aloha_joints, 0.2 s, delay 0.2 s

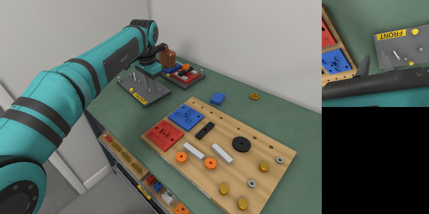R joints -36 13 82 0 85 30, 654 427 96, -1 1 -100, -10 99 1, 30. Camera 359 -127 560, 38 63 -68, 81 -58 -8
[-0.621, 0.226, 1.437, 0.009, 1.476, 0.517, 0.27]

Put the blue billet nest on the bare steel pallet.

[-0.473, 0.170, 1.517, 0.003, 1.451, 0.326, 0.27]
